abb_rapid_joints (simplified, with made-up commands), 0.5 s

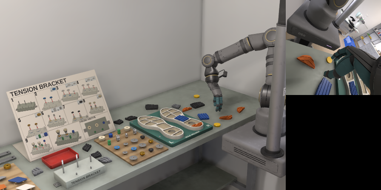R joints 64 36 78 117 -8 79 -125, 318 56 73, 3 -1 -100, -84 54 -3, 45, tips 12 11 105, 17 68 105, 3 68 105. Torso joints 512. Base. Camera -846 1410 844, 73 -57 -37, -63 -78 -4
MoveAbsJ [63.9,36.4,78.0,117.1,-8.4,79.1,-125.1], v10, fine, tool0;
g_MoveTo 44.6;
Set_thumb [12.1,10.9,104.8];
Set_index [17.5,67.7,105.4];
Set_middle [3.5,68.3,105.4];
Set_torso [511.5];
Set_base [0.0,0.0,0.0];

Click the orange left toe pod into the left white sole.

MoveAbsJ [68.2,38.5,74.3,117.6,-10.6,79.2,-127.9], v100, fine, tool0;
g_MoveTo 44.9;
Set_thumb [12.2,10.6,104.8];
Set_index [17.5,67.9,105.4];
Set_middle [3.5,68.0,105.5];
